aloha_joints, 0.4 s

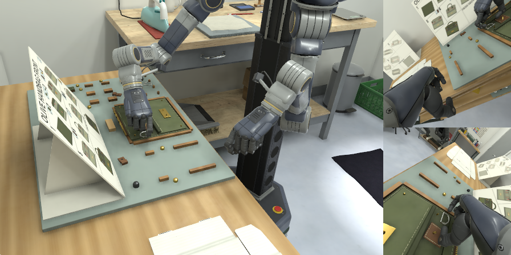R joints 22 43 -50 81 56 -79 -36, 521 -36 28, 0 0 -100, 37 93 0, 26, tips 17 17 107, 18 72 109, 7 45 63, -11 42 56, -22 42 51. L joints 42 16 -19 120 27 -102 -24, 421 274 77, 0 0 -100, -97 26 0, 23, tips 17 -21 106, 17 -73 108, 6 -44 74, -10 -40 66, -21 -39 60. Torso joints 553. Base. Camera 1055 698 640, -60 -59 -55, -72 69 4
[0.727, 0.274, -0.327, 2.097, 0.470, -1.776, -0.418, 0.24, 0.017, -0.021, 0.106, 0.017, -0.073, 0.108, 0.006, -0.044, 0.074, -0.010, -0.040, 0.066, -0.021, -0.039, 0.060, 0.385, 0.754, -0.866, 1.407, 0.969, -1.374, -0.635, 0.27, 0.017, 0.017, 0.107, 0.018, 0.072, 0.109, 0.007, 0.045, 0.063, -0.011, 0.042, 0.056, -0.022, 0.042, 0.051, 0.553, 0.000, 0.000, 0.000]

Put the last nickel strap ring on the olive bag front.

[0.727, 0.273, -0.327, 2.098, 0.470, -1.776, -0.418, 0.24, 0.017, -0.021, 0.106, 0.017, -0.073, 0.108, 0.006, -0.044, 0.074, -0.010, -0.040, 0.066, -0.021, -0.039, 0.060, 0.609, 0.615, -0.865, 1.691, 0.822, -1.479, -0.453, 0.22, 0.017, 0.021, 0.107, 0.017, 0.072, 0.108, 0.007, 0.043, 0.073, -0.010, 0.041, 0.063, -0.021, 0.040, 0.057, 0.553, 0.000, 0.000, 0.000]
